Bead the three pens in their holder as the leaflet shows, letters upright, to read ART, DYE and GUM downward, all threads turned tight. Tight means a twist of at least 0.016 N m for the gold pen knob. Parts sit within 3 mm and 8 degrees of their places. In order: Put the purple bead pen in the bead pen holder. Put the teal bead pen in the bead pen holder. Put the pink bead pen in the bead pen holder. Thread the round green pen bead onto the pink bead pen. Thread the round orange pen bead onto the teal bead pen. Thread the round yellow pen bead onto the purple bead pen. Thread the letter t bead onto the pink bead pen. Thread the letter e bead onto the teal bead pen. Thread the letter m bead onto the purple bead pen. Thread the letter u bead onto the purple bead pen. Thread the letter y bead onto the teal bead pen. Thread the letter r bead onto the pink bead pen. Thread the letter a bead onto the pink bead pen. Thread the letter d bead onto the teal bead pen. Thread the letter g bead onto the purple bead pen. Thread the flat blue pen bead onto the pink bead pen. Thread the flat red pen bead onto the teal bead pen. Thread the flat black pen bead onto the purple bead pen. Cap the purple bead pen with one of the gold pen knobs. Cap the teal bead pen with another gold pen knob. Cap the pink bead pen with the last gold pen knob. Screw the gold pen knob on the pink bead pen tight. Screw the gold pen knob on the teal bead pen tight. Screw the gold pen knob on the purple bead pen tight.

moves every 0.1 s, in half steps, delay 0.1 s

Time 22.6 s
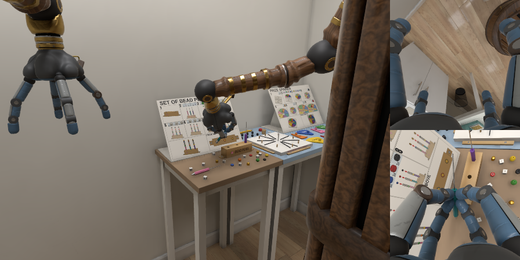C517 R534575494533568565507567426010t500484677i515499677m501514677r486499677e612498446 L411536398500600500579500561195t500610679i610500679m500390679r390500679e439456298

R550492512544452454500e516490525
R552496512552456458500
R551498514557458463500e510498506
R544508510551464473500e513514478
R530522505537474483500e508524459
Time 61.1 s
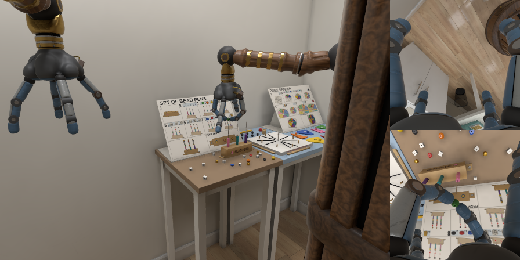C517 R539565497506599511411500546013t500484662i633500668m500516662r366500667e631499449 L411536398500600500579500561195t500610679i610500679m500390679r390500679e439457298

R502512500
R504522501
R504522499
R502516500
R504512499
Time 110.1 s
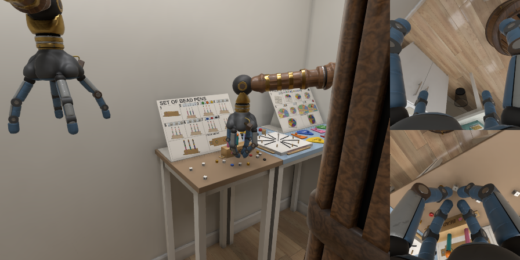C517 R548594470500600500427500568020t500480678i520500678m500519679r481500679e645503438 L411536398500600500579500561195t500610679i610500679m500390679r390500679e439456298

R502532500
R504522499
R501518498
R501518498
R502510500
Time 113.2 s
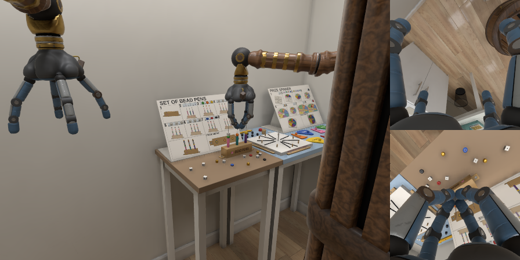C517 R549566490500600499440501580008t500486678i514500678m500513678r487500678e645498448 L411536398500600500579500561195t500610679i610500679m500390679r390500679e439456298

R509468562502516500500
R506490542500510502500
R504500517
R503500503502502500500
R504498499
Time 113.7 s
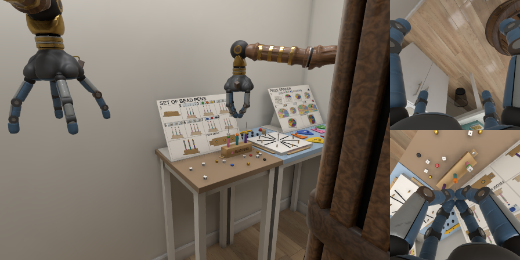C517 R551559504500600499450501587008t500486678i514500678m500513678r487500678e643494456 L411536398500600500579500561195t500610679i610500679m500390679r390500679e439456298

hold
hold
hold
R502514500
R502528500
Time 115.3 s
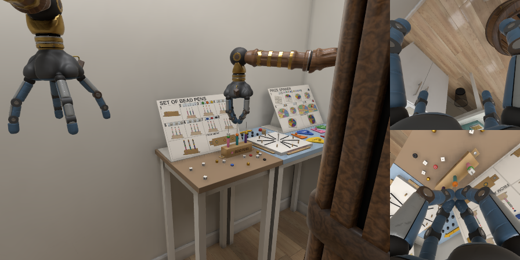C517 R550565504500600500451500587008t500486678i514500678m500513678r487500678e642496454 L411536398500600500579500561195t500610679i610500679m500390679r390500679e439456298

R503462497i494499497r507502496e503492512
R503476495
R503492497
hold
hold
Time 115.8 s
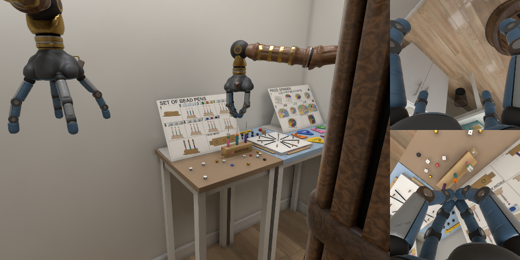C517 R551559504500600500451500587008t500486678i514500678m500513678r487500678e643495456 L411536398500600500579500561195t500610679i610500679m500390679r390500679e439456298

hold
R502514501
R500526502
R500528500
R500522500
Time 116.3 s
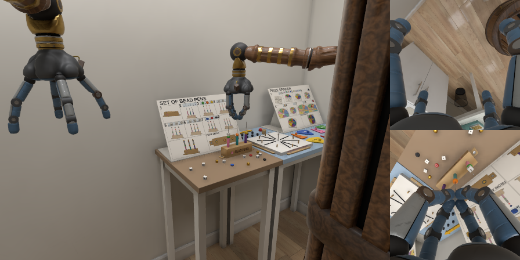C517 R550562504501600500451501587008t500486678i514500678m500513678r487500678e642495455 L411536398500600500579500561195t500610679i610500679m500390679r390500679e439456298

R502518500
R504514499
R503506497
hold
hold
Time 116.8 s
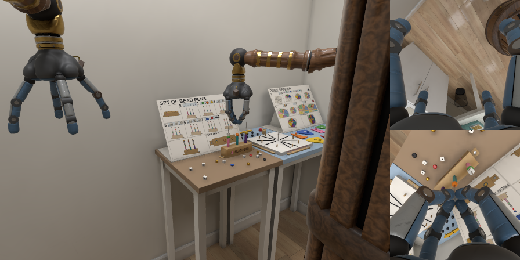C517 R550567505500600500451500587008t500486678i514500678m500513678r487500678e642496454 L411536398500600500579500561195t500610679i610500679m500390679r390500679e439456298

hold
R504512499
R505526497
R505530497r507500497
R503526497t500503498i495500497m501495497r505500497
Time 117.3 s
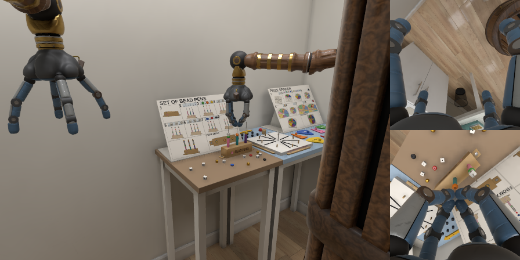C517 R550570504500600500451501587008t500486678i514500678m500513678r487500678e641496453 L411536398500600500579500561195t500610679i610500679m500390679r390500679e439456298

R503514497t500501499i498500499m500498499r502500499
R504504499t500499500i501500500m500501500r499500500
Rt500499500i501500500m500501500
Rt500498500i502500500m500502500r498500500
Ri502500500m500502500
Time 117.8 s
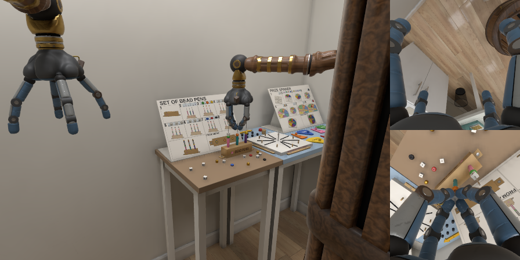C517 R551573504500600500451500587011t500484679i516500679m500515679r485500679e641497452 L411536398500600500579500561195t500610679i610500679m500390679r390500679e439456298

hold
Rm500502500r498500500
Rt500499500r498500500
hold
hold
Rm500501500r499500500
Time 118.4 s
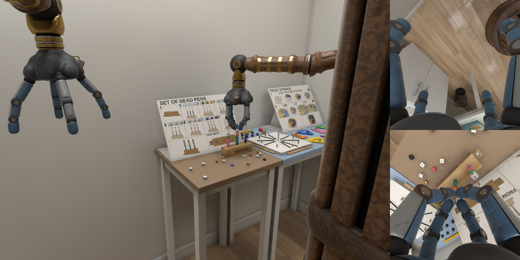C517 R551573504500600500451500587015t500482678i518500679m500517679r483500679e641497452 L411536398500600500579500561195t500610679i610500679m500390679r390500679e439456298

hold
R503494497t500497500i503500500m500504500r496500500e502494510
R503468497t500491500i509500500m500509500r491500500
R506442499500498500500
R517434496500488500500
R533444490500478500500
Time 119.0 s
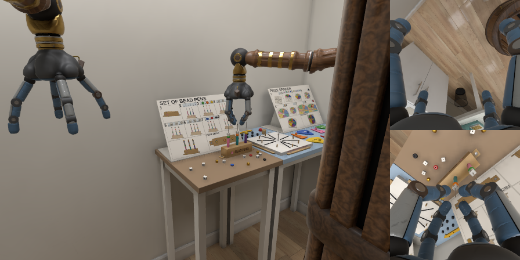C517 R551565504500600500449500586031t500474678i525500679m500525678r475500678e643496454 L411536398500600500579500561195t500610679i610500679m500390679r390500679e439456298

R546474487498468500500e542492502
R551504483498464500500e547492499
R554518485498462499500
R554520485500462498500
R553524483500462500500
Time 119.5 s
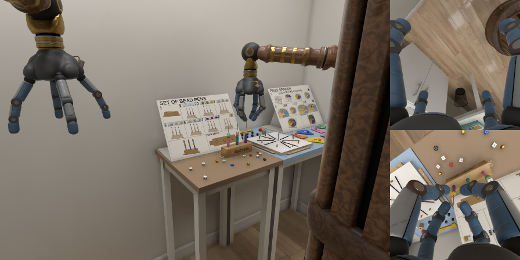C517 R563562500500600500425500566034t500473678i526500679m500527678r474500679e655494452 L411536398500600500579500561195t500610679i610500679m500390679r390500679e439457298

R551528483498462500500
R552538485498464499500
R550554484498466499500
R542574488500472500500
R531588490500480500500
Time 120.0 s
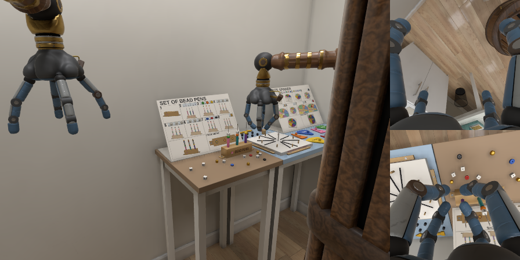C517 R576574496500600500407500536034t500473678i526500679m500527678r473500679e668491450 L411536398500600500579500561195t500610679i610500679m500390679r390500679e439457298

R515580494500490500500
R505560497
R503530497
R502508500
hold
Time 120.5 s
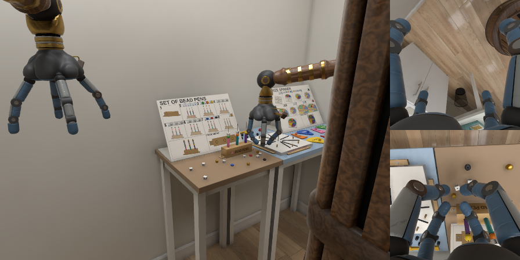C517 R579590495500600500405500530034t500473678i526500679m500527678r473500679e668493448 L411536398500600500579500561195t500610679i610500679m500390679r390500679e439457298

hold
R503518497
R503538497
R501544498
R502540500
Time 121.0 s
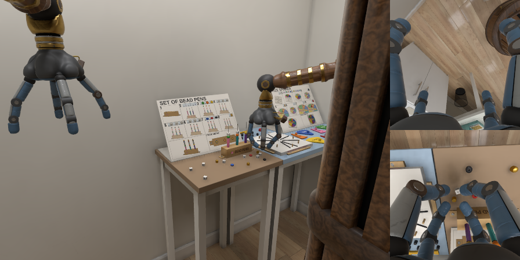C517 R579596495500600500405500530034t500473678i526500679m500527678r473500679e667494447 L411536398500600500579500561195t500610679i610500679m500390679r390500679e439457298

R504530499
R504522499
R504520499
R502518500
R502510500
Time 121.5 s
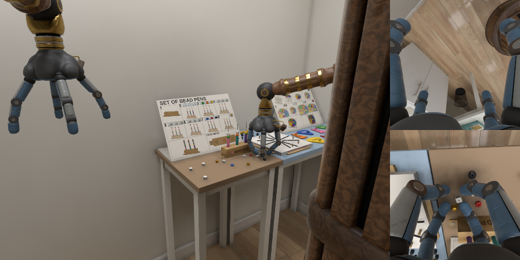C517 R579604495500600500405500530034t500473678i526500679m500527678r473500679e664495446 L411536398500600500579500561195t500610679i610500679m500390679r390500679e439456298

hold
Rt500504500i496501500m500496500r504500500
hold
hold
Rt500504500i496500500m500496500r504500500
Ri496500500m500496500r504500500
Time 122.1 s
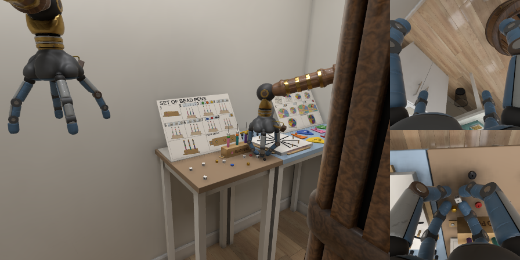C517 R579604495500600500405500530026t500477678i523500678m500523678r477500678e663495446 L411536398500600500579500561195t500610679i610500679m500390679r390500679e439457298

Rt500504501
Rt500504500i496500500m500496500r504500500
Rt500504500i496500500m500496500r504500500
Rt500505500i496500500m500496500r504500500
Rt500504500i496500500m500496500r504500500
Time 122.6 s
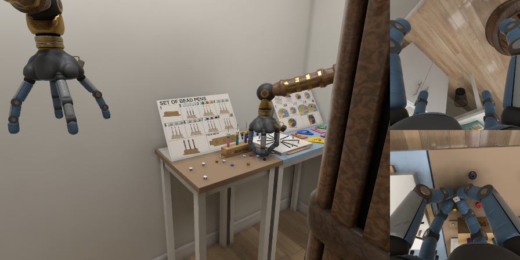C517 R579604495500600500405500530016t500483679i518500679m500518678r482500679e663495446 L411536398500600500579500561195t500610679i610500679m500390679r390500679e439457298

R501502498t500504500i496500500m500496500r504500500
Rt500505500i496500500m500495500r504500500
Rt500501499i499500499m500498499r502500499
Rt500504497i494500496m500494496r506500496
Rt500504496i493500495m500493495r508500495
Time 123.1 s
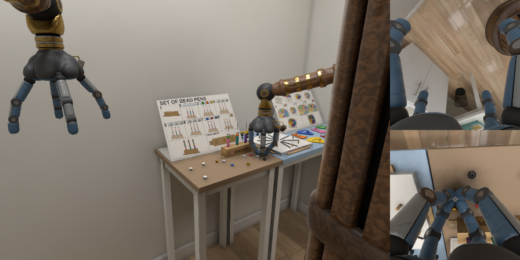C517 R579604495500600500405500530009t500487680i514500679m500515680r485500679e663495446 L411536398500600500579500561195t500610679i610500679m500390679r390500679e439457298

Rr507500496
Rt500504498r506500497
Ri494501497
hold
hold
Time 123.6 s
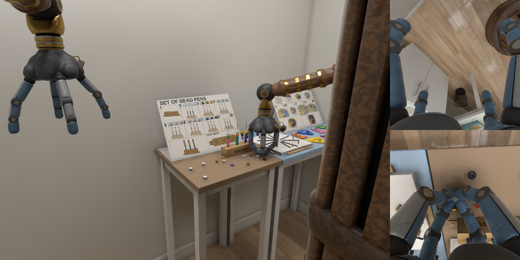C517 R579604495500600500405500530008t500487678i514500678m500514678r486500678e663495446 L411536398500600500579500561195t500610679i610500679m500390679r390500679e439457298

R504474499
R504444499e522486513
R502422500
R502416500498500500500
R500412502498502500500
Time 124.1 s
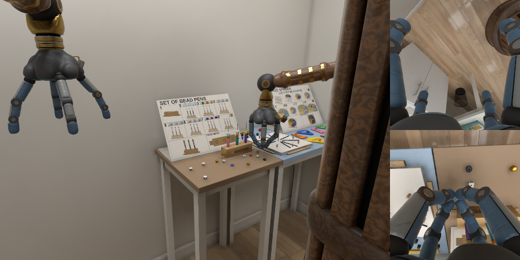C517 R579591495500600501405500530008t500487678i514500678m500514678r486500678e667493448 L411536398500600500579500561195t500610679i610500679m500390679r390500679e439457298

R495412505498506500500
R487414514500516500500
R477420522500526498500
R472434528498532499500
R468448529498536500500
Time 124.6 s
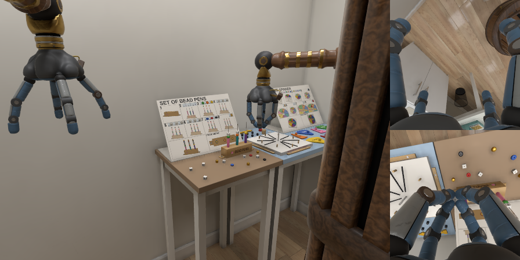C517 R575569499500600500410500544008t500487678i514500678m500514678r486500678e669491450 L411536398500600500579500561195t500610679i610500679m500390679r390500679e439457298

R468460530500538500500
R468466530502536500500
R468468529502536500500
R469472526500534500500
R477488522500528502500
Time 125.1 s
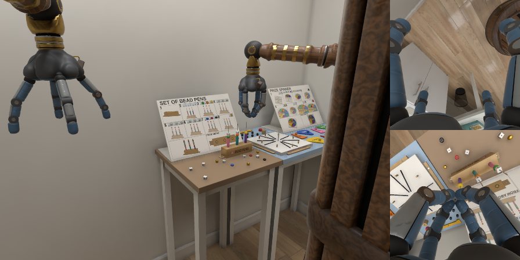C517 R566559508500600499431501572008t500487678i514500678m500514678r486500678e657493454 L411536398500600500579500561195t500610679i610500679m500390679r390500679e439457298

R485504516502518501500
R495506505502508500500
hold
hold
hold
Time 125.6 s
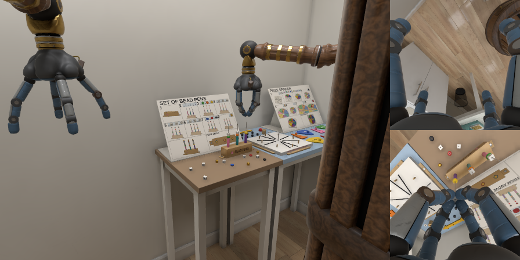C517 R563559510500600499440501580008t500487678i514500678m500514678r486500678e651493456 L411536398500600500579500561195t500610679i610500679m500390679r390500679e439457298

R502500500500500502500
hold
hold
hold
R504512499e499496506
R504526499
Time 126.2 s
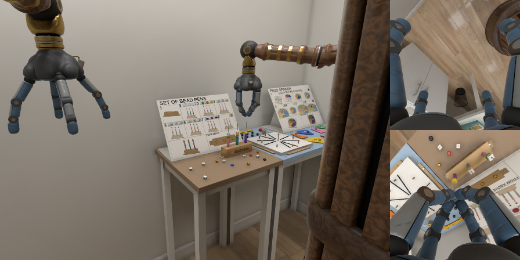C517 R562559511500600500440500580008t500487678i514500678m500514678r486500678e651493455 L411536398500600500579500561195t500610679i610500679m500390679r390500679e439457298

R504528501
R504522499
R503518497
R501514498i494500497m499494497r506499496
hold
